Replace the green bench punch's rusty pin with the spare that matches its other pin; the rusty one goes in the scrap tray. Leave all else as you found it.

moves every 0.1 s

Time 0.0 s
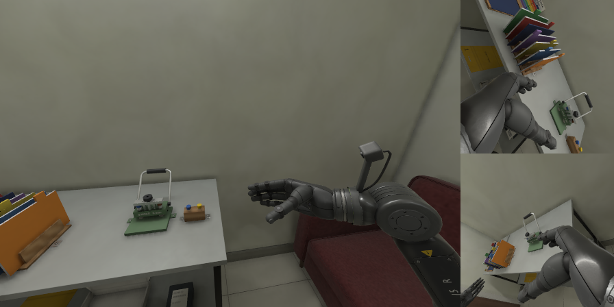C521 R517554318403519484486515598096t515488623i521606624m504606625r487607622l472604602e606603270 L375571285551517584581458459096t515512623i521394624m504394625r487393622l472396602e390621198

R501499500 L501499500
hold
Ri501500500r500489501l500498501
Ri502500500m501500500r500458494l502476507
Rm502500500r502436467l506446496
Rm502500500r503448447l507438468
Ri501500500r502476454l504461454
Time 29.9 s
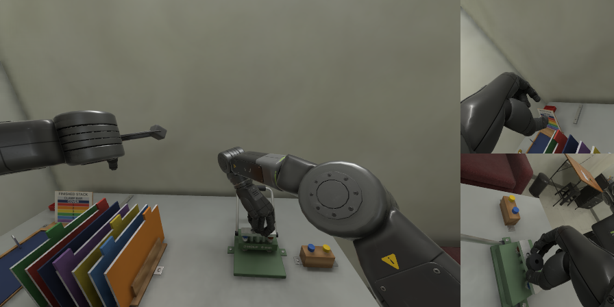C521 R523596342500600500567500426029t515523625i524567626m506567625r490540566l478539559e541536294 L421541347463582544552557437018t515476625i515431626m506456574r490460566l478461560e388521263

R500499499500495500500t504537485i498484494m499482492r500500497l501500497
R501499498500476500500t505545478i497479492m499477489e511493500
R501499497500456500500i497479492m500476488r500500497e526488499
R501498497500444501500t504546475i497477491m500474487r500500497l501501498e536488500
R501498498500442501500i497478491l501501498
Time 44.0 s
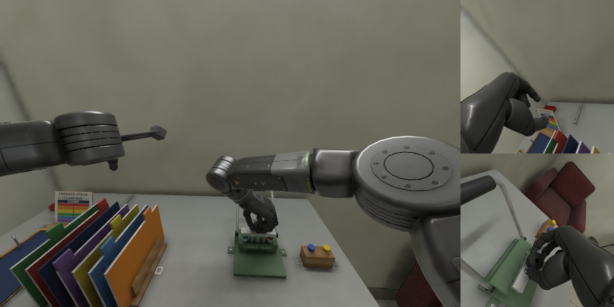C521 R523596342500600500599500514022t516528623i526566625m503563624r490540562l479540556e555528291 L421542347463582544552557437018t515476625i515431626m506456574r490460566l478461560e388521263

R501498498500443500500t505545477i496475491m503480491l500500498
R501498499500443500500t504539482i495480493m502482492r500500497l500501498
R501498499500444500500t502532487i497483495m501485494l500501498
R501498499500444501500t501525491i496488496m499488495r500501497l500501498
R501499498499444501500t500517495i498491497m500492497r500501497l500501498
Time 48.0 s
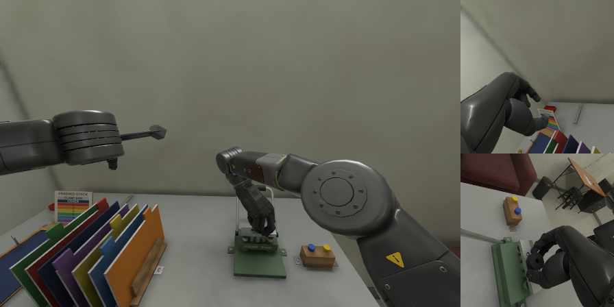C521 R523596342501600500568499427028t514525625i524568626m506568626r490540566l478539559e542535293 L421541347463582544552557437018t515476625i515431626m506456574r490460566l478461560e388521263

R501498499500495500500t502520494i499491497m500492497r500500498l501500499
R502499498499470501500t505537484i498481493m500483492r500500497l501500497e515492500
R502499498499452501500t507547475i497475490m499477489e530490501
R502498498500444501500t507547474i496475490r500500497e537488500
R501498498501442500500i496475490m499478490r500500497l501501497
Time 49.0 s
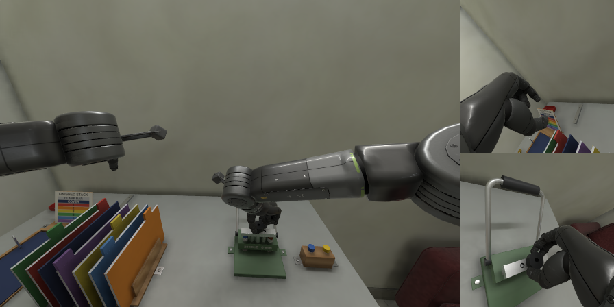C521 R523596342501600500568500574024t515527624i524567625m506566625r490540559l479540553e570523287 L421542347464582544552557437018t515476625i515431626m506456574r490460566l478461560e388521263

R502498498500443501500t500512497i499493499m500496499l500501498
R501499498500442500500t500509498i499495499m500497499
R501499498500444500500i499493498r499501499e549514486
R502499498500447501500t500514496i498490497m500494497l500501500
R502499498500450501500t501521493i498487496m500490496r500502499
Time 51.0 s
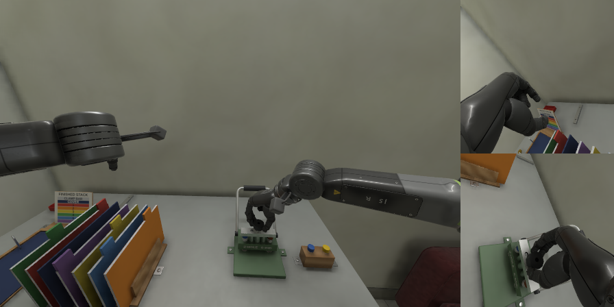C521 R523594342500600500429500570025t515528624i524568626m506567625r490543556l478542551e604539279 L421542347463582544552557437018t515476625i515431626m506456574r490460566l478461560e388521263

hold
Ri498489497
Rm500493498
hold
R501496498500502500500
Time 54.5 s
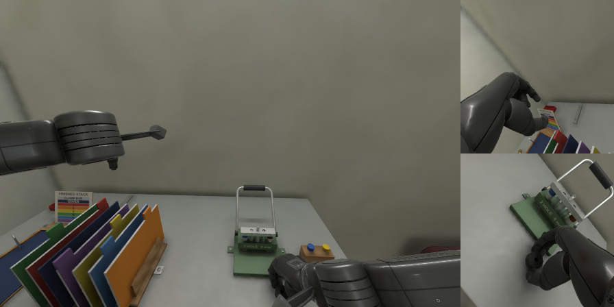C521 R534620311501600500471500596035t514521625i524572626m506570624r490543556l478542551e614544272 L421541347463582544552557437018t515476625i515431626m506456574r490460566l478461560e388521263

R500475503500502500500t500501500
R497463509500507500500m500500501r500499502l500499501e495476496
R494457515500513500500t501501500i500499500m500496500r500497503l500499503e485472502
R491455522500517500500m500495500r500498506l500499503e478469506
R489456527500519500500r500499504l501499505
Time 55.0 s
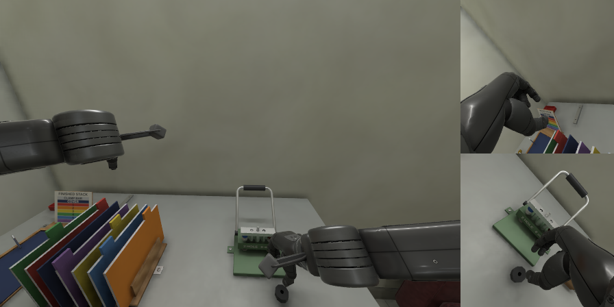C521 R533605315500600500483500598035t515522625i524572626m506574626r490541558l478541553e609532271 L421541347463582544552557437018t515476625i515431626m506456574r490460566l478461560e387521263

R487463534500517500500r500500503l500499503
R485470541500513500500r500500502l500500503
R483481546500507500500r500500502l500500502
R483494546500503500500r500500502
R488510533r500500502l500500502e480507517
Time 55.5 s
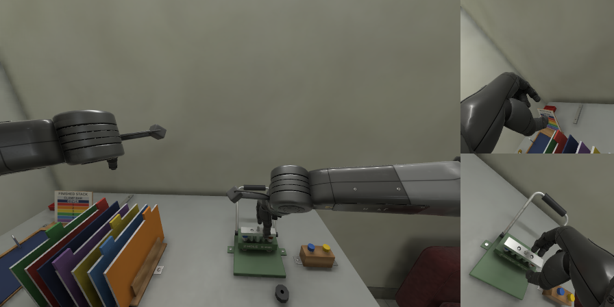C521 R525591338500600499505501600034t515522625i524571626m506571626r490541564l478540558e595527280 L421541347463582544552557437018t515476625i515431626m506456574r490460566l478461560e388521263

R495522516r500500502e488509512
R500525503
R502522499l501499501
R501512498
hold
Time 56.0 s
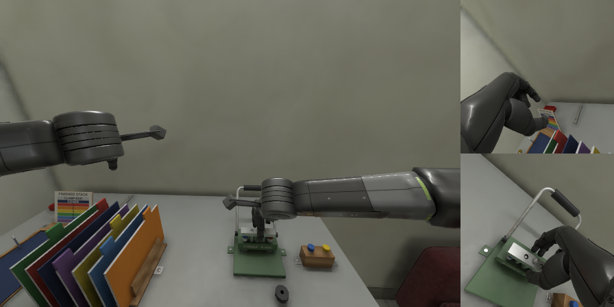C521 R523601342500600499505501600034t515522625i524571626m506571626r490540566l479539560e591531284 L421541347463582544552557437018t515476625i515431626m506456574r490460566l478461560e387521263

R500500499
Rt500503500i500497500m500498500
Rt500508500i500491500m500492500
R501499499t500512500i500488500m500487500
Rt500506499i499496499m500497499l500500499
Rt501510497i499496498m500497498r500500498l500500498
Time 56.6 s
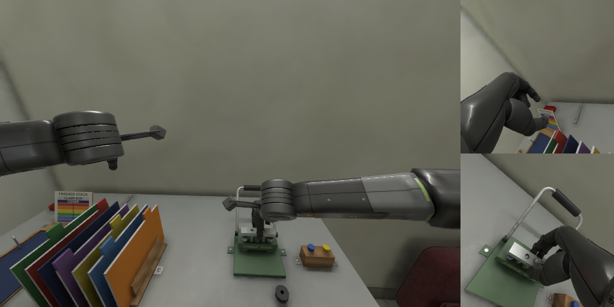C521 R523601342500600500505500600019t515529625i524563626m506563626r490540566l479539560e591531284 L421541347463582544552557437018t515476625i515431626m506456574r490460566l478461560e388521263

Rt502517494i498494497m499495496r500500497l501500497
Ri499492497
Rt501516495i499492498m500493498r500500497l501500497
Rr499500497
Ri499492498l500500497
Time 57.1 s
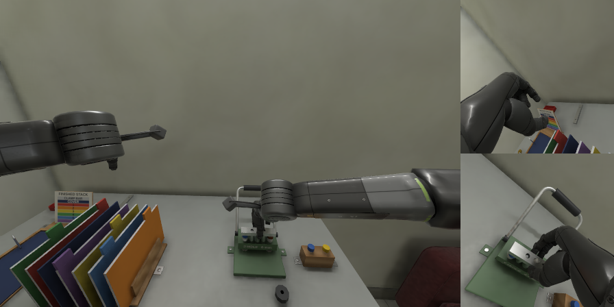C521 R523601342500600499505501600017t515531624i524563625m506563625r490540561l480539556e591531284 L421541347463582544552557437018t515476625i515431626m506456574r490460566l478461560e388521263

Rr500500497
hold
R501495499r500501497l500501498
R501485499
R501475500
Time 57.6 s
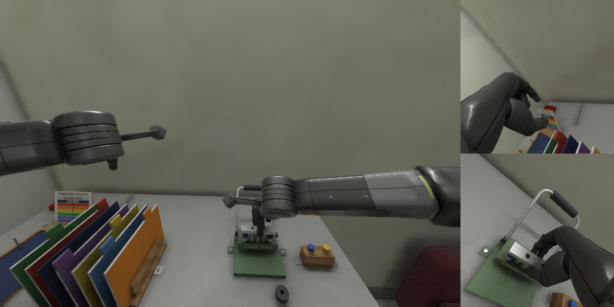C521 R523598342500600499505501600017t515531624i524563625m507563625r490541557l479540552e592530283 L421541347463582544552557437018t515476625i515431626m506456574r490460566l478461560e388521263

R502469500501500500500
R509468501503501500500r500501499l500501499
R523471502506502499500
R536474503510502499500
R546477504513503498500r499501499l500501499e533497474
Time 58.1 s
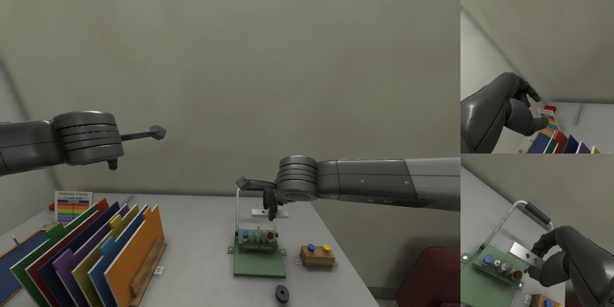C521 R534584344502600510508490599017t515531624i524563625m507563625r490542557l478541551e598526277 L421542347464582544552557437018t515476625i515431626m506456574r490460566l478461560e388521263

R550480504514504498500e534500472
R551481505514504498500e534505472
R550482506514504498500e533510473 L497499495500502500500
R549482506514504498500e532512472 L488499486500506500500
R550482505514504498500e530515472 L476499474500511500500
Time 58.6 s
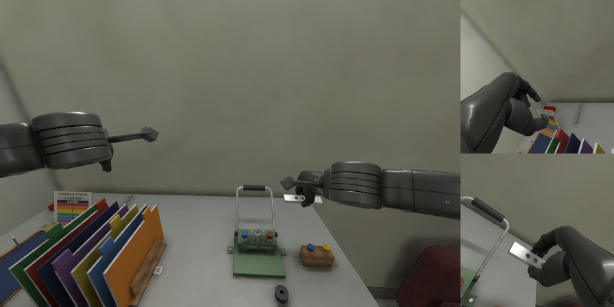C521 R559575348506594534514466593017t515531624i524563625m507563625r489542556l478542551e615529262 L417541344466582546549557434018t515476625i515431626m506456574r490460566l478461560e384523260

R548481504515504498500e528516471 L466498463500516500500
R548481505515504498500 L461499458500519500500
R546484505513503498500 L460499458499519499500
R540485505511503498500 L465499463499517500500
R533489504509503499500 L473499471500514500500
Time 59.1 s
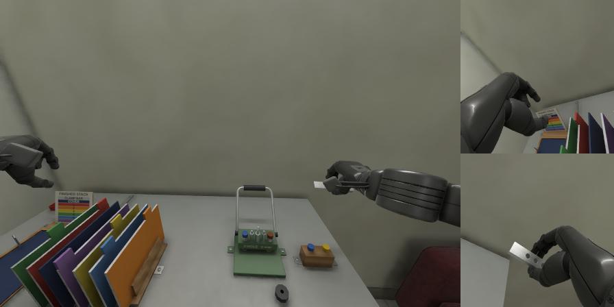C521 R582566351512584553517445582017t515531624i524563625m507563625r489542556l478542551e627538249 L400541326481582553527557422018t515476625i515431626m506456574r490460566l478461560e365549235

R521492503507502499500 L482499480500509500500
R511496501 L492499490
hold
L500500500500500500500
hold
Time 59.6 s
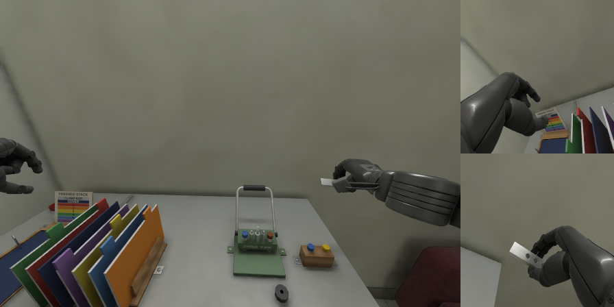C521 R586565352513581557518442579017t515531624i524563625m507563625r489542556l478542551e629541246 L397541322484582554522557421018t515476625i515431626m506456574r490460566l478461560e363559229

L500499499
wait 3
L500499499
hold
L499499499
L498499499
L497500499499499500500
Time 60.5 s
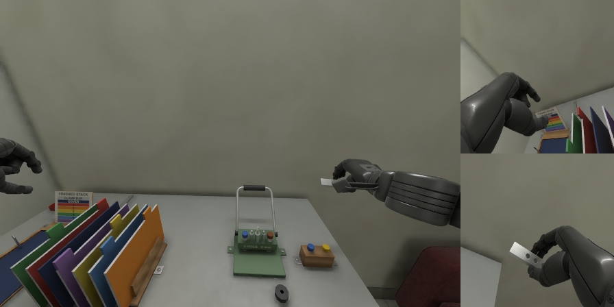C521 R586565352513581557518442579017t515531624i524563625m507563625r489542556l478542551e629541246 L396541322485582554522557421018t515476625i515431626m506456574r490460566l478461560e363559229

L497500499
L496499499499499499500
L495499499499499499500
L495500498499499499500
L495500498499499499500
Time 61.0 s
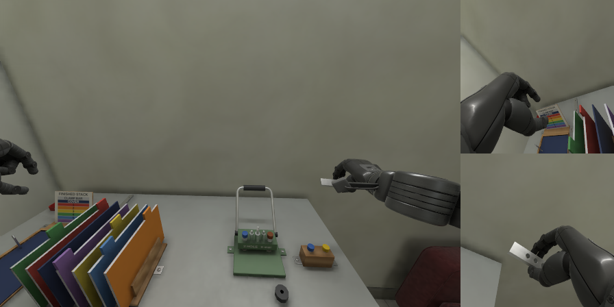C521 R586565352513581557518442579017t515531624i524563625m507563625r489542556l478542551e629541246 L394542322485584552524555420018t515476625i515431626m506456574r490460566l478461560e363559229

L494500499499499499500
L494500499499499499500
L494501499499498499500
L493500499498498499500
L493500499498499499500
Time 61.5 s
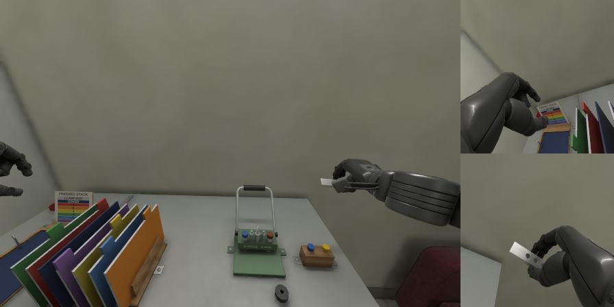C521 R586565352513581557518442579017t515531624i524563625m507563625r489542556l478542551e629541246 L391543322485585550528552419018t515476625i515431626m506456574r490460566l478461560e363560229

L493501499498499499500
L493501499498499499500
L493501499498499498500
L493501499498499498500
L494502499498499498500
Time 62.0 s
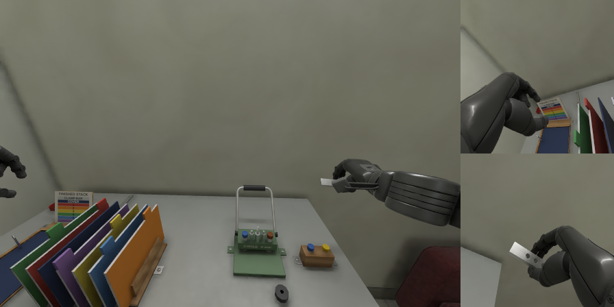C521 R586565352513581557518442579017t515531624i524563625m507563625r489542556l478542551e629541246 L387544322486587547530548418018t515476625i515431626m506456574r490460566l478461560e362561228

L494502500498499499500
L495502500498499499500
L496502501498499498500e500500500
L498502502499500498500e500499500
L500502503499501498500e500499500
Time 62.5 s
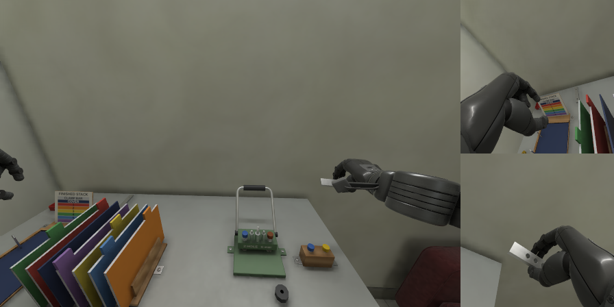C521 R586565352513581557518442579017t515531624i524563625m507563625r489542556l478542551e629541246 L385545322489589543533545417018t515476625i515431626m506456574r490460566l478461560e362561228

L504502504499502498500e500497501
L508503505e501496502
L512502507500503499500e501493503
Rt503516495i499493498m499493497r500501500 L515501509501504499500
L517499509501504499500
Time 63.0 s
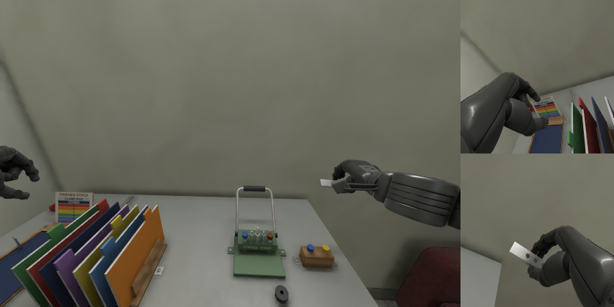C521 R586565352513581557518442579017t515531624i524563625m507563625r489542556l478542551e629541246 L389547326493590543530543415018t515476625i515431626m506456574r490460566l478461560e363559230

L519499509501504500500
L520497509501504501500e503482502
L520496508501504502500e505469496
L519493506501504502500
L519493505501504502500
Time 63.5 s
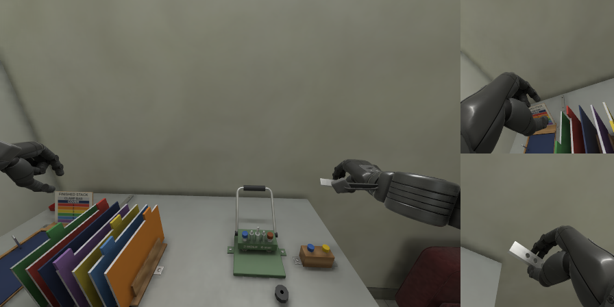C521 R586565352513581557518442579017t516531624i524563625m506563625r490543556l478542551e629541246 L398547330494589545524545414018t515476625i515431626m506456574r490460566l478461560e364548230

L519492505501503503500
L517494505501503504500
L515493504501503504500
L513493503501502503500
Rt501516495m499494498 L512492502502501503500
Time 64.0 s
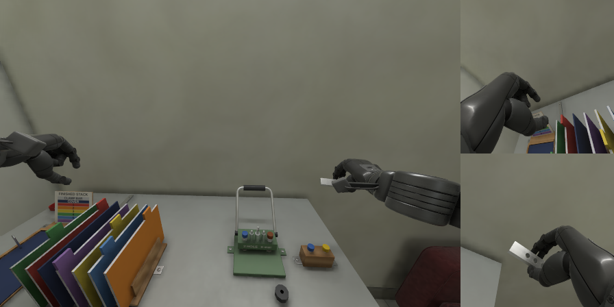C521 R586565352513581557518442579017t516531624i524563625m506563625r490543556l478542551e629541246 L407543333491588546516547413018t515476625i515431626m506456574r490460566l478461560e367537231

L511492501502501504500
L510493500501501504500
L508493500501501504500
L507493499501501503500
L505494499501500503500
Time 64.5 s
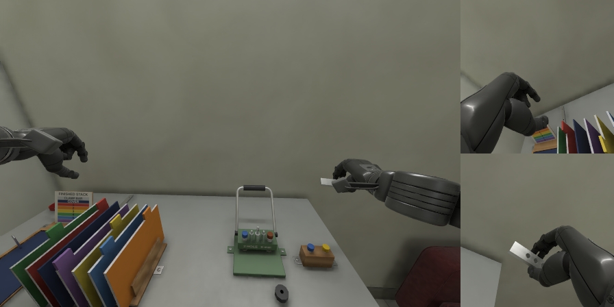C521 R586565352513581557518442579017t515531624i524563625m505563625r490543556l478542551e629541246 L411539334486586549511550414018t515476625i515431626m506456574r490460566l478461560e370531232

L504495499501500503500
L503495499
L503495499500500502500
hold
L501497498500500501500
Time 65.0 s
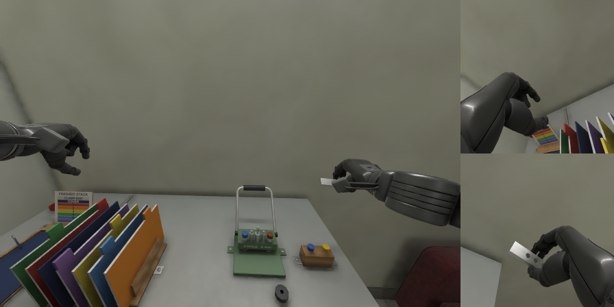C521 R586565352513581557518442579017t515531624i524563625m505563625r490543556l478542551e629541246 L413538334483585549510551415018t515476625i515431626m506456574r490460566l478461560e371528233

L500498498501500501500
hold
L500499499
Rt500515495
hold
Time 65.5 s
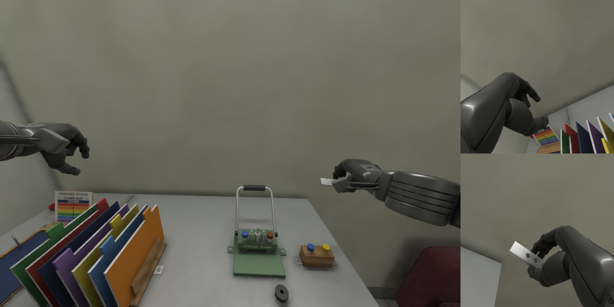C521 R586565352513581557518442579017t515531624i524563625m505563625r490543556l478542551e629541246 L413537334482585550509552415018t515476625i515431626m506456574r490460566l478461560e371528232

hold
hold
hold
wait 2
L501498496502504500500
L503498494505509499500
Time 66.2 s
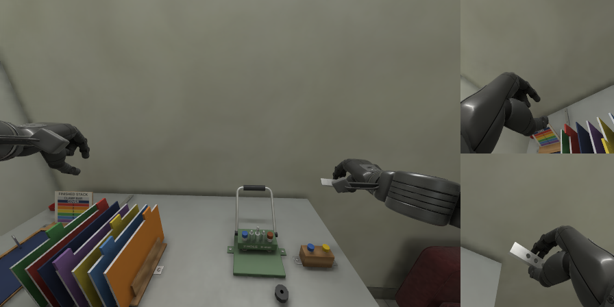C521 R586565352513581557518442579017t514531624i524563625m505564625r490543556l478542551e629541246 L413537334483584551508552415018t515476625i515431626m506456574r490460566l478461560e370529232

L504497492509513499500
L505496491510516499500
L506496491511517498500
L507496491511517498500
L507497492511517499500
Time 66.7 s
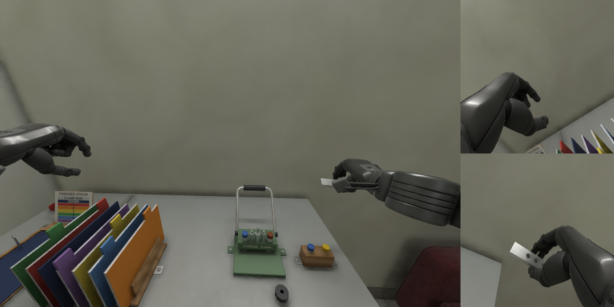C521 R586565352513581557518442579017t514531624i524563625m505564625r490543556l478542551e629541246 L416536331498576565490565424018t515476625i515431626m506456574r490460566l478461560e364550229

L507497492511518499500
L506497492511518498500
L506496491511518498500
L507496492511518498500
L508497493511518499500
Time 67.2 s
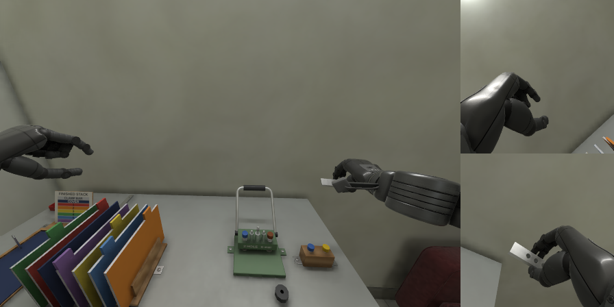C521 R586565352513581557518442579017t514531624i524563625m505564625r490543556l478542551e629541246 L421534327525560576470579447018t515476625i515431626m506456574r490460566l478461560e363571229

L508497493510518498500
L509495493510518498500
L511494493509518497500
Rt502515495 L513494494508519497500
L516492494506520496500
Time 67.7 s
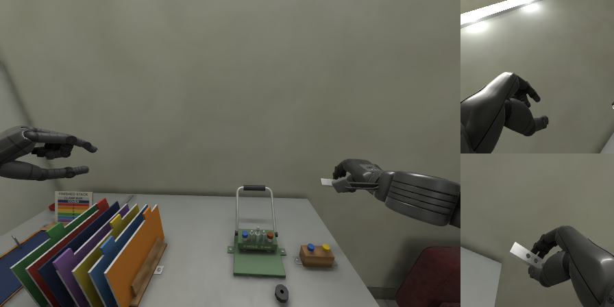C521 R586565352513581557518442579017t514531624i524563625m505564625r490543556l478542551e629541246 L427531324551546572461587472018t515476625i515431626m506456574r490460566l478461560e364579231

L520490495504520496500
L524488496500518495500
L527487498496516494500
L529486500490513494500e505492529
L532486501486511495500e509495537
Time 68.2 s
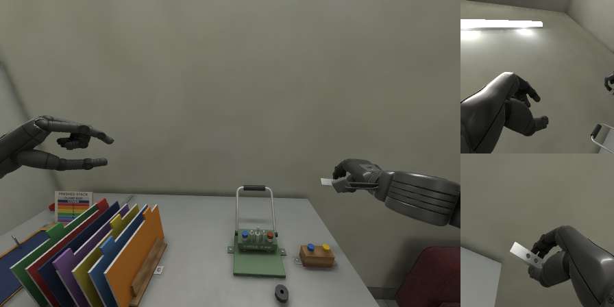C521 R586565352513581557518442579017t514531624i524563625m505563625r490543556l478542551e629541246 L440526322574542552462590480018t515476625i515431626m506456574r490460566l478461560e366577242

L534486503483508496500e511492538
L536487504481506497500
L539491505481503499500
L545497506481501502500
L549507507483499507500
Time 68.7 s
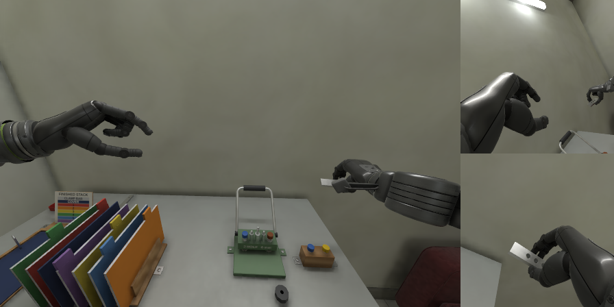C521 R586565352513581557518442579017t514531624i524563625m505563625r490543556l478542551e629541246 L459522324579554529462581456018t515476625i515431626m506456574r490460566l478461560e372570260

L551517508486496512500
L549526509491494516500
R500498499 L543530508496492518500
L539533507498492519500
L537533506499492519500e523481525
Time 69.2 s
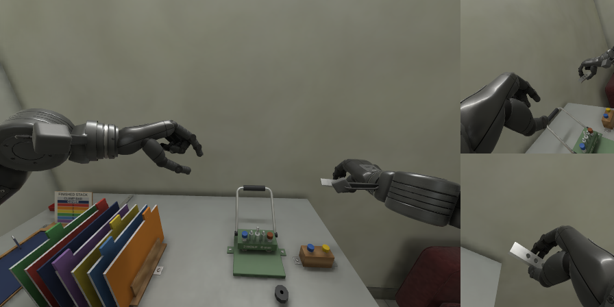C521 R586565352513581557518442579017t514531624i524563625m505563625r490543556l478542551e629541246 L482536328559577526448560440018t515476625i515431626m506456574r490460566l478461560e382560276

L538534507500492519500
L537534507500492519500
L537535507500493520500
L537535507500493519500
L537535507500492519500
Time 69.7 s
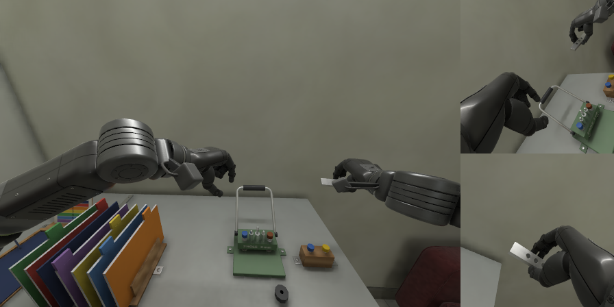C521 R586565352513581557518442579017t514531624i524563625m505563625r490543556l478542551e629541246 L500555333526591531439541432018t515476625i515431626m506456574r490460566l478461560e400551290

L537535507500492519500
L536534507500492519500
L537536507500493520500e559486518
L537536508500493520500
L537536508500493519500
